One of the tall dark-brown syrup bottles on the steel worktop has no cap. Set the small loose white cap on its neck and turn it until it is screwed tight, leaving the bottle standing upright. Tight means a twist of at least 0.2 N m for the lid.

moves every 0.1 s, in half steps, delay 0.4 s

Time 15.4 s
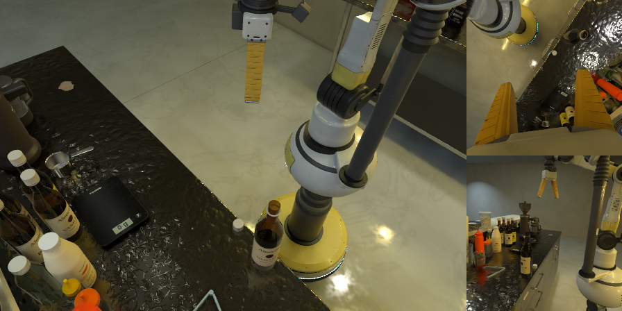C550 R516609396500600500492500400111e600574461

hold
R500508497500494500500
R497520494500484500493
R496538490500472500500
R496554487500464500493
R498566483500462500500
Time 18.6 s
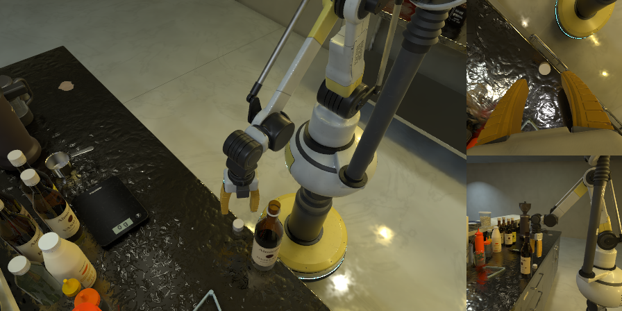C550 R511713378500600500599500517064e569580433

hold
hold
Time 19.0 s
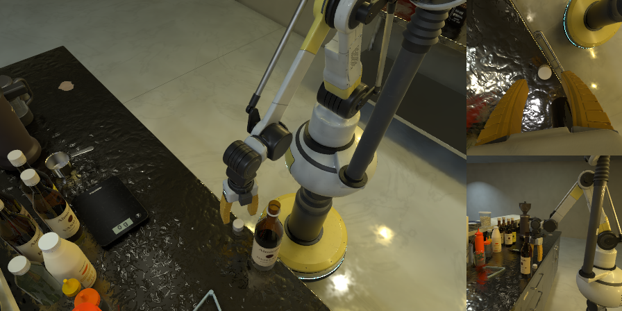C550 R511719378500600500594500535064e565582429

R500542500
R500558500
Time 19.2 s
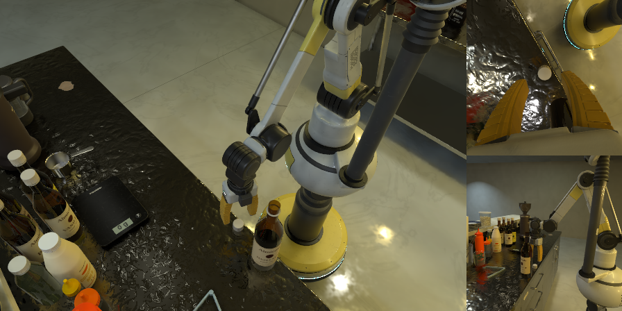C550 R511719379500600500594500535064e565582429

R501562499
R501550499
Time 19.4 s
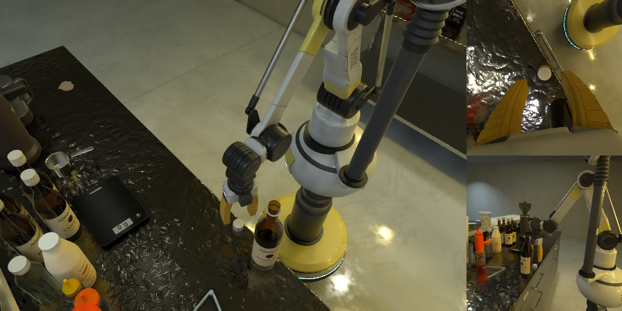C550 R511720379500600500594500535064e564583428

R500534500
R500516500
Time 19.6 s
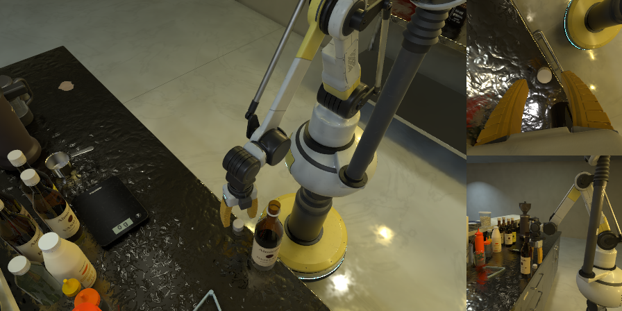C550 R511726379500600500594500535064e560586424

hold
R500500500
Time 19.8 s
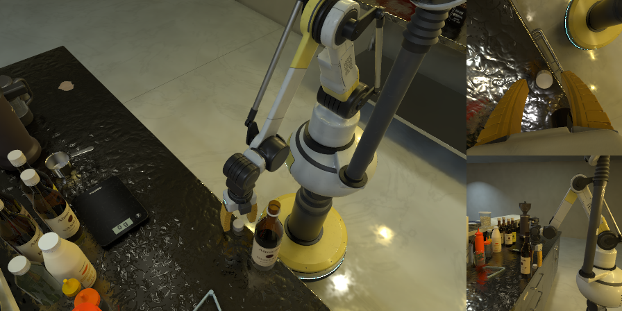C550 R511732378500600500594500535064e556589421

R500498500500500500460
R500500500500500500460
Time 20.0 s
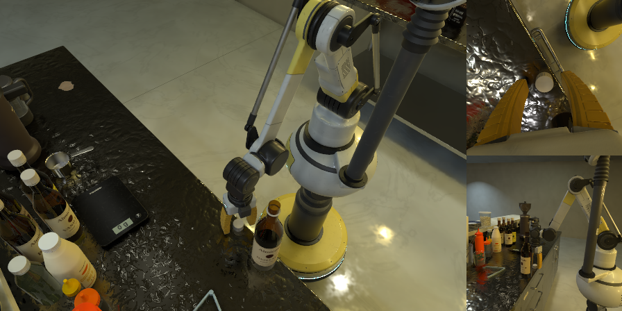C550 R511734379500600500594500535064e555590420

R500500500500500500460
hold
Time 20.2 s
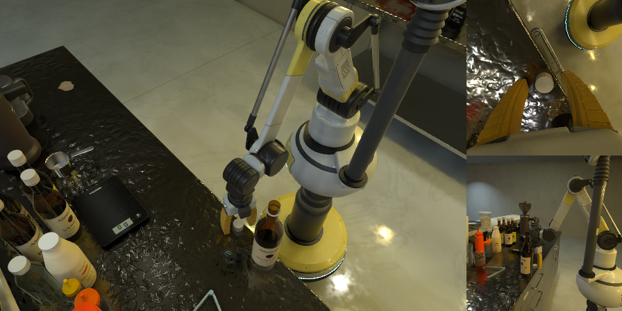C550 R511734378500600500594500535064e555590419

R500500500500500500460
R500500500500500500490
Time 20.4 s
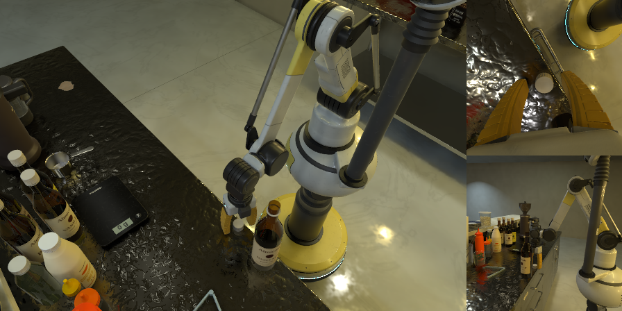C550 R511734379500600500594500535064e555590419

R500500500500500500490
R500500500500500500490
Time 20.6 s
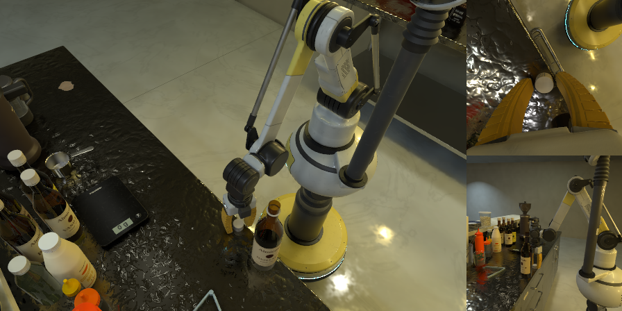C550 R511734379500600500594500535030e555590419

hold
hold
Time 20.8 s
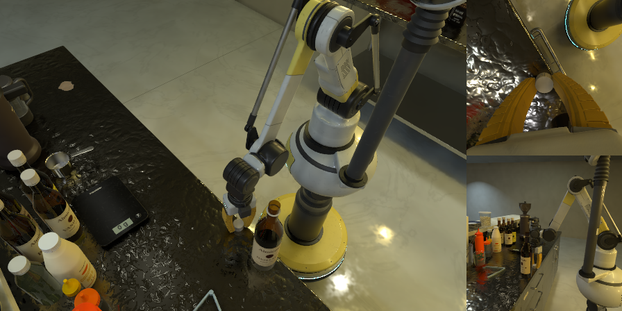C550 R511734379500600500594500535029e555590419

hold
hold
R500502500500500500490
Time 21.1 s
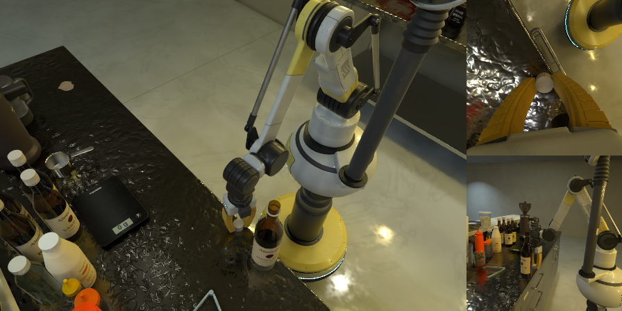C550 R511734379500600500594500535029e555590420

R500502500500500500490
R500502500500500500490
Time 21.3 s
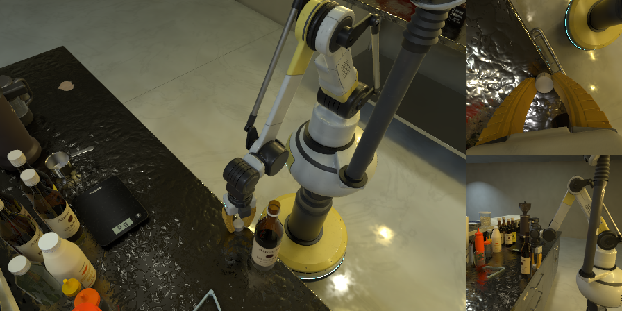C550 R511734379500600500594500535029e555590420

hold
hold
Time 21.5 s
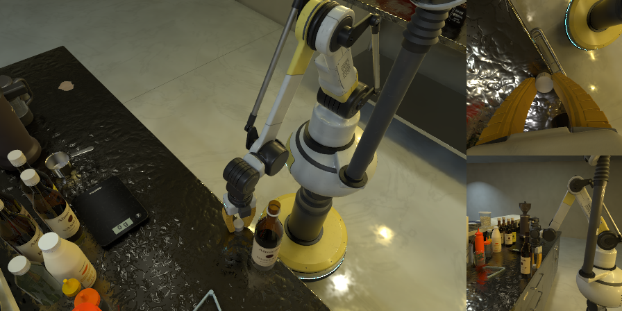C550 R511734379500600500594500535028e555590420

R500484500499492499500
R500462500499482499500
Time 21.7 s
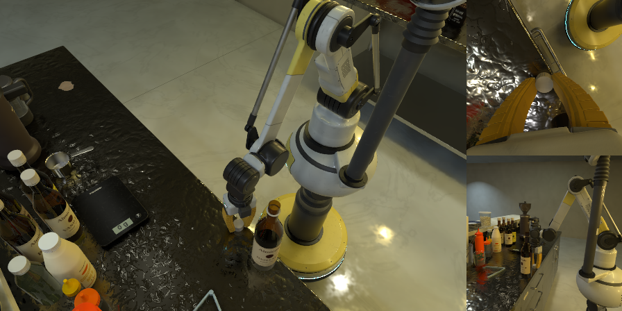C550 R511734379500600500594500535028e555590420

R500434500500474500500
R500414500499470501500
R500398500499468501500
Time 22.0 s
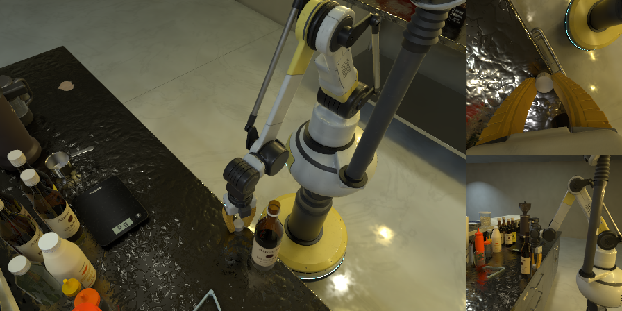C550 R511734379500600500594500535028e555590420

R500388500499468501500
R503384497500466500500
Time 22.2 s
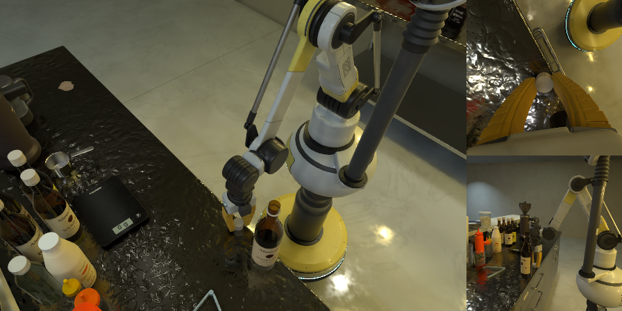C550 R511729378501600500590499543028e560586424

R504382496500466500500
R506384495499468501500
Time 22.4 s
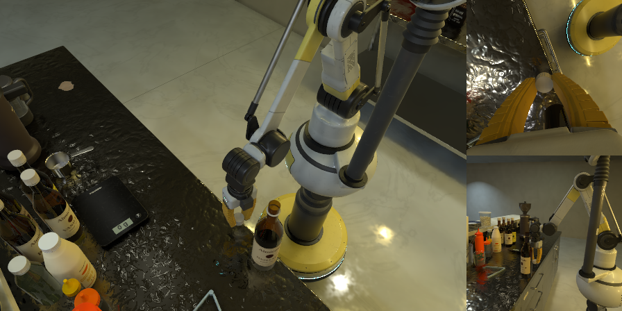C550 R511719378501600500585499552028e566581430

R506384492499468501500
R511382488500466500500
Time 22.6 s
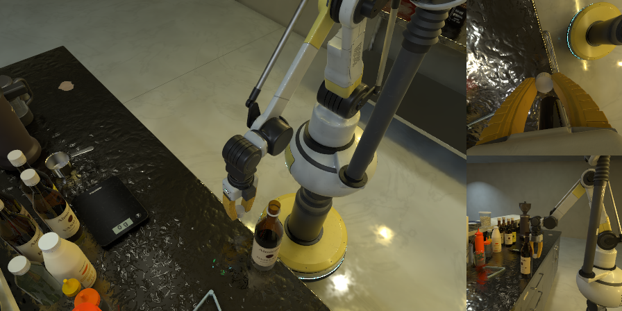C550 R511707378500600500578500562028e574578437

R514384485500466500500
R520386477500466500500
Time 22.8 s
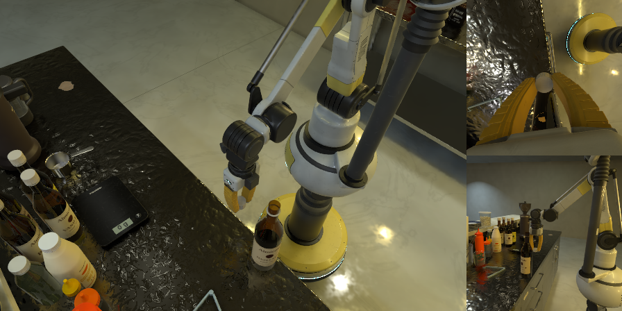C550 R512695378501600500571499571028e580575443

R527392470500468500500
R538400455500468500500
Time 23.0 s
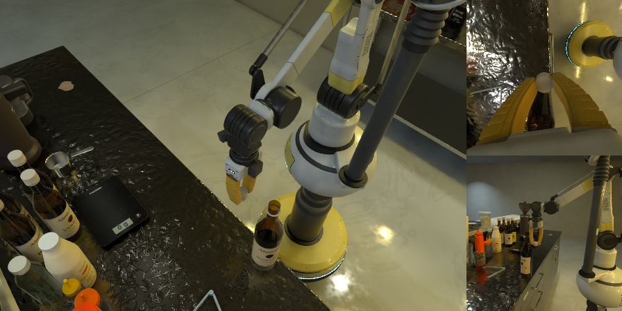C550 R513683377500600500562500578028e585574447

R547416445499468499500
R559440434499466499500
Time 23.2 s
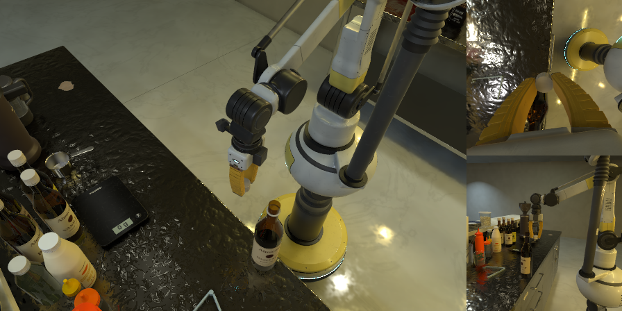C550 R514671375500600500552500585028e589574451

R562466428499466499500
R556488434499466499500
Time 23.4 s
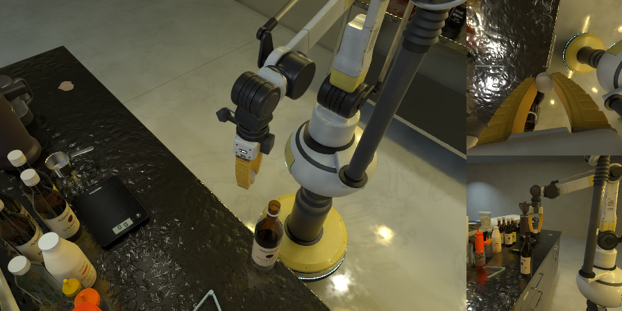C550 R517660372500600501542499591028e590573452

R547502445499468499500
R532508464497476500500
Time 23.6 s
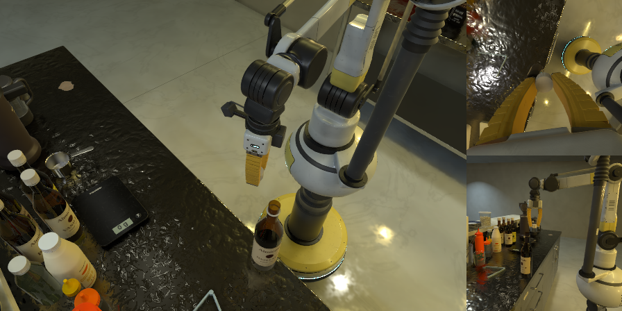C550 R522651366500600501531499595028e591573452

R520506477497484500500
R511504488499490499500
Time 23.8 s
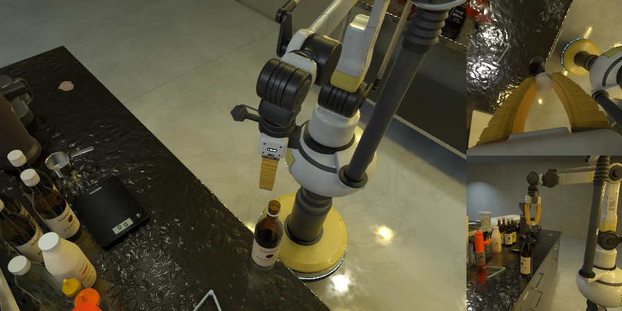C550 R528649358500600501519499598028e590574450

hold
hold
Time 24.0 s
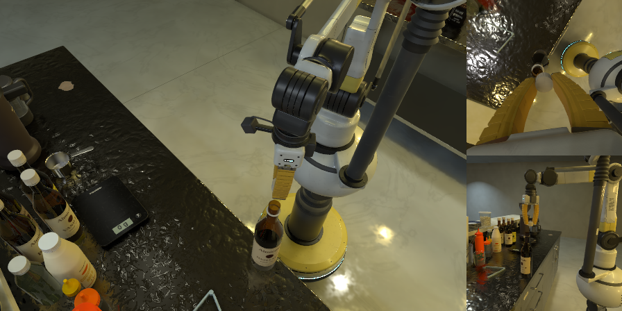C550 R533649353500600501509499600028e589574448

hold
R481518503
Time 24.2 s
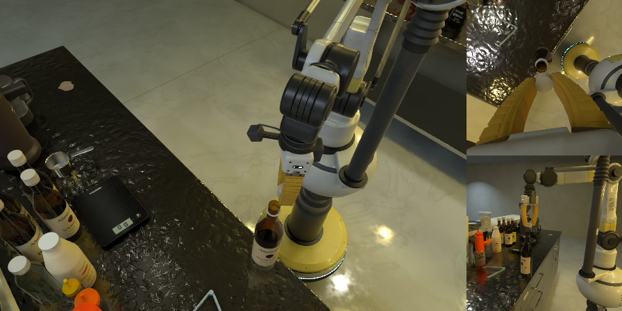C550 R534650352500600500504500600028e589574448

R466534504
R469540501
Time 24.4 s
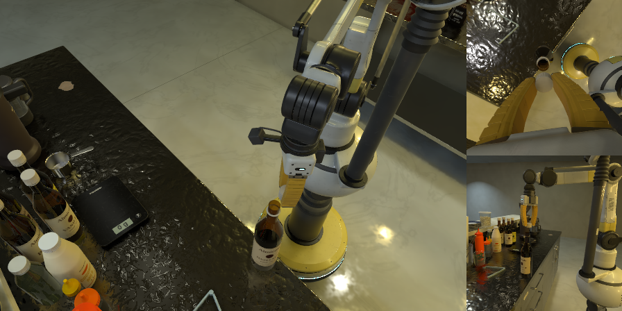C550 R534650351500600500503500600028e589574447

R484532501
R497522500
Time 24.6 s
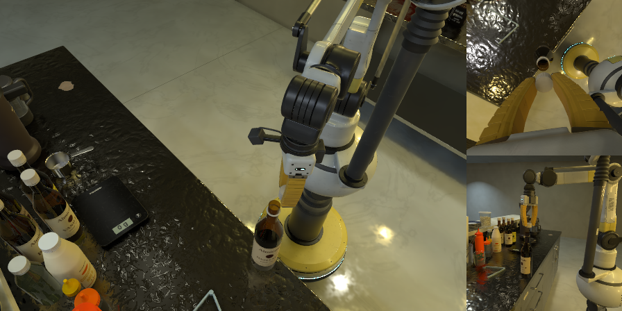C550 R534650351500600500503500600028e589574447

R499518501
R500516500
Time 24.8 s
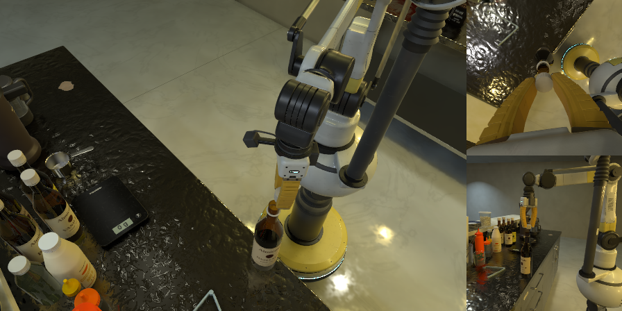C550 R531653352501600500503500600028e588574446

R500514500
R500516500
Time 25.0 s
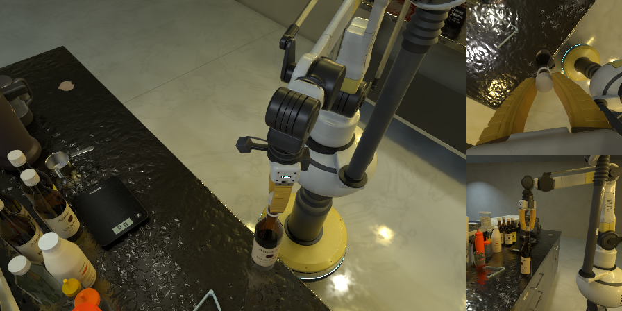C550 R529658352500600500503500600028e587574445

R500522500
R501526499501500501490
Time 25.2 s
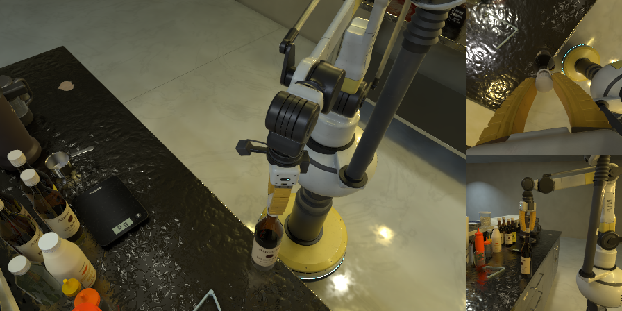C550 R529659352500600500503500600028e587574444

R500518500501500501490
R500508500500500500490
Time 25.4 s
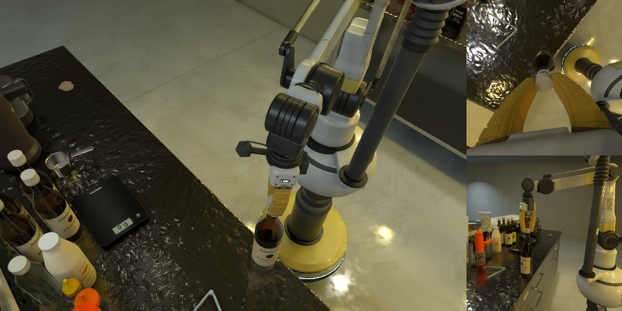C550 R529660352500600500503500600028e587574444

R500506500500500500490
hold
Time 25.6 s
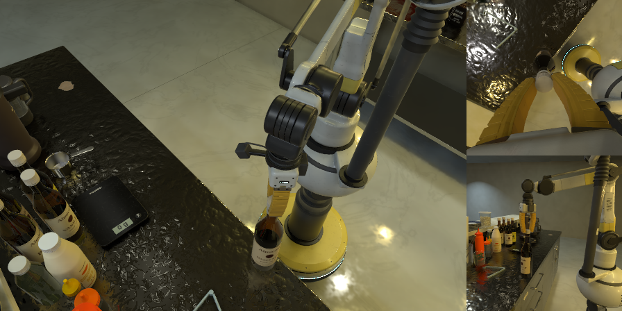C550 R529663352500600500503500600028e586574444

hold
hold
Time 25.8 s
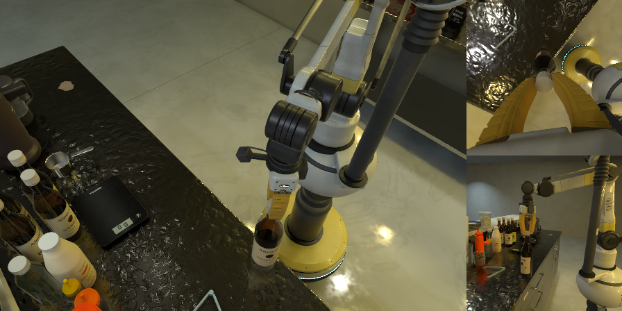C550 R529663352500600500503500600028e586574443

hold
hold
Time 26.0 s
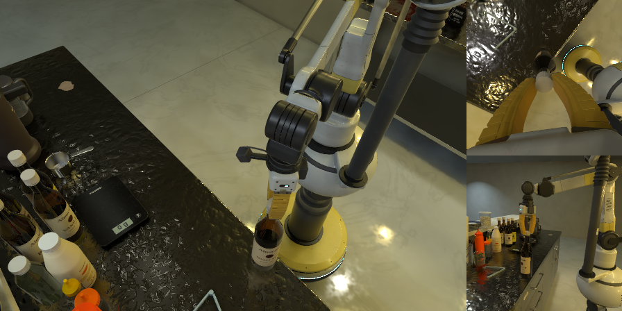C550 R529663352500600500503500600028e586574443

R499506501
hold
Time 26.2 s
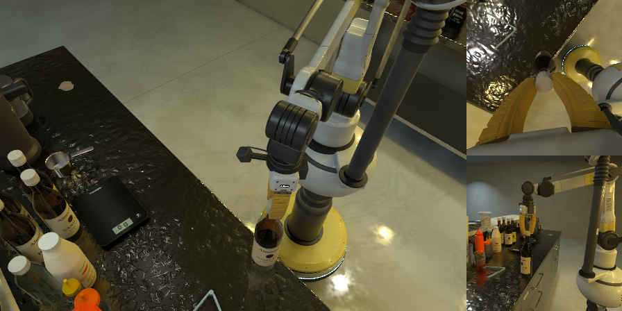C550 R529663352500600500503500600028e586574443

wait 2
R500508500500530500500
R499508499500562500500
R499510499500588500500
R500510500500602500500
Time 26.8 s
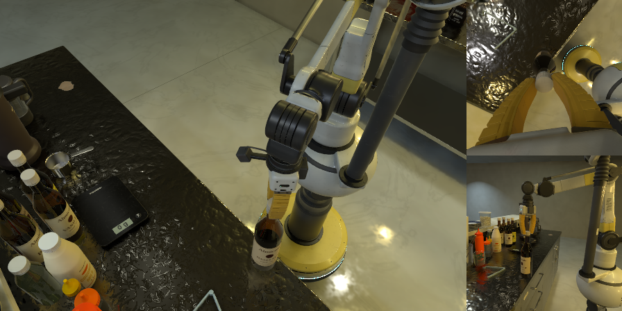C550 R529663352500600500503500600028e586574443

R499510501500610500500
R497512500500612500500
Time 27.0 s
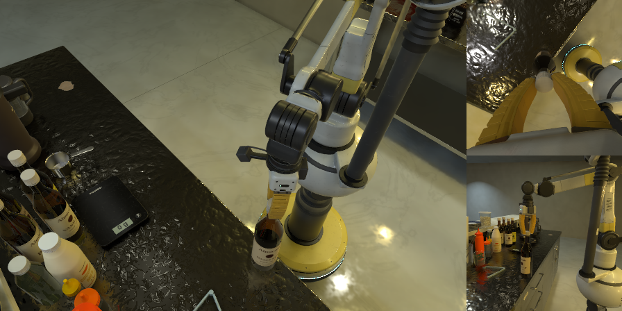C550 R529663352500600500510500600028e586574443

R499512499500612500500
R499514499500612500500
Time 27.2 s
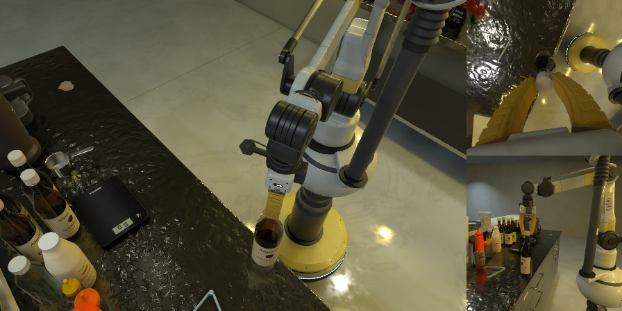C550 R529664352500600500546500589028e586574443

R500514500500614500500
R499514499500610500500
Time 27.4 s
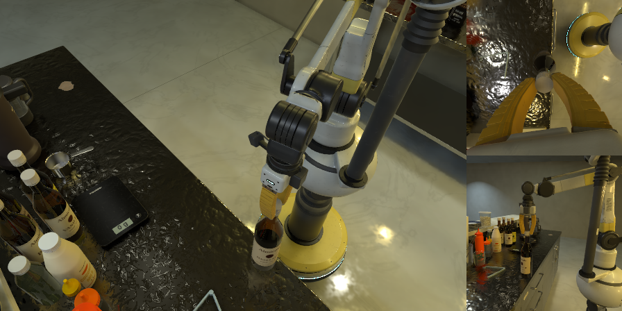C550 R529664352500600500570500572029e586574443

R499514499500612500500
R499514499500612500500
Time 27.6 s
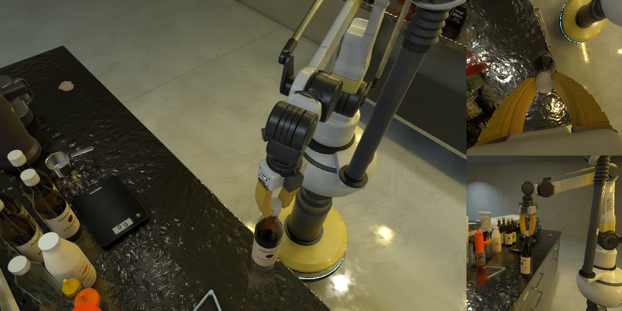C550 R529664352500600500592500540029e586574443

R499516499500610500500
R499516499500610500500
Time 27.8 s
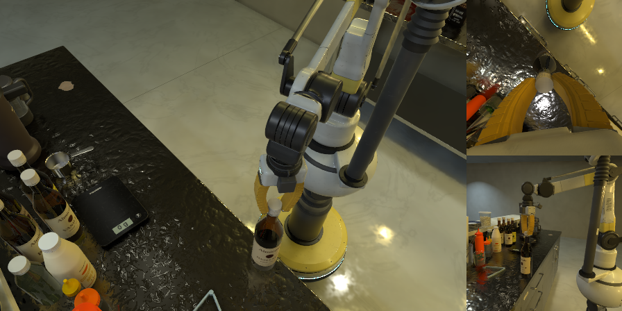C550 R529664352500600500600500491029e586575443

R499516499500612500490
R499516499500612500490
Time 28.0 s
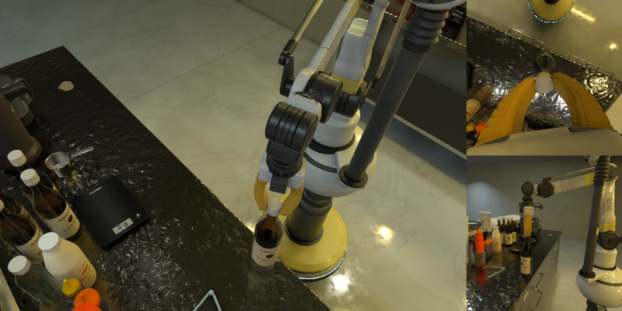C550 R529664352500600500588500453029e586575443

R499516499500612500490
R499516499500612500490
